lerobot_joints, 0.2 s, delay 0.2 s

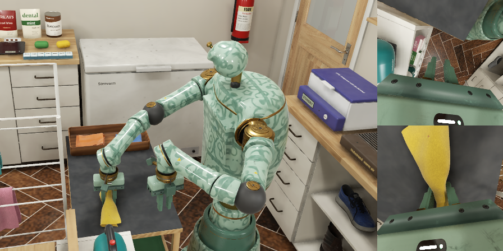R joints 83 -15 -91 34 108 -95 -8, 557 64 18, 0 0 -100, 100 -6 0, 28. L joints 97 67 -85 123 130 -115 14, 402 296 168, -1 0 -100, -99 -17 1, 20. Torso joints 319. Base. Camera 712 1371 1132, -28 -82 -50, -96 28 8
{"right_j1.pos": 83.1, "right_j2.pos": -15.0, "right_j3.pos": -91.3, "right_j4.pos": 33.9, "right_j5.pos": 108.4, "right_j6.pos": -95.5, "right_j7.pos": -7.9, "right_grip.pos": 25, "left_j1.pos": 96.9, "left_j2.pos": 67.0, "left_j3.pos": -85.3, "left_j4.pos": 122.7, "left_j5.pos": 130.3, "left_j6.pos": -114.7, "left_j7.pos": 13.6, "left_grip.pos": 18, "t1.pos": 318.7, "forward.pos": 0.0, "left.pos": 0.0, "turn_left.pos": 0.0}

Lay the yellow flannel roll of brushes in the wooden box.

{"right_j1.pos": 83.8, "right_j2.pos": -13.3, "right_j3.pos": -91.3, "right_j4.pos": 37.6, "right_j5.pos": 108.5, "right_j6.pos": -96.0, "right_j7.pos": -5.6, "right_grip.pos": 21, "left_j1.pos": 96.9, "left_j2.pos": 67.1, "left_j3.pos": -85.2, "left_j4.pos": 122.7, "left_j5.pos": 130.3, "left_j6.pos": -114.7, "left_j7.pos": 13.5, "left_grip.pos": 18, "t1.pos": 318.7, "forward.pos": -0.1, "left.pos": 0.0, "turn_left.pos": 0.0}
